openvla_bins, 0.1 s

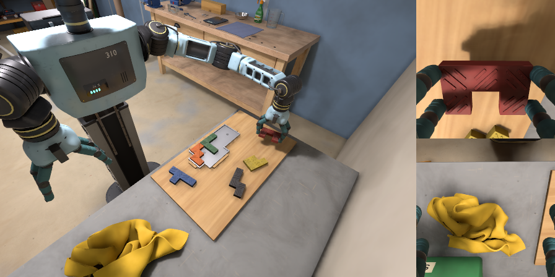R -305 78 445, -3 68 73, 68 -52 52, 112, tips 19 -66 131, 19 66 131, -19 66 131, -19 -66 131. L 263 -23 805, -2 68 73, 86 38 -33, 78, tips 19 47 131, 19 -47 131, -19 -47 132, -19 47 132. Base. Camera 634, 3 -68 -73

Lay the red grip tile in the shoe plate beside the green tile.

128 128 128 128 128 128 255 128 128 128 128 128 128 128 128 128 128 128 128 109 123 132 129 133 134 143 128 128 128 128 128 128 128 128 128 128 128 128 128 128 128
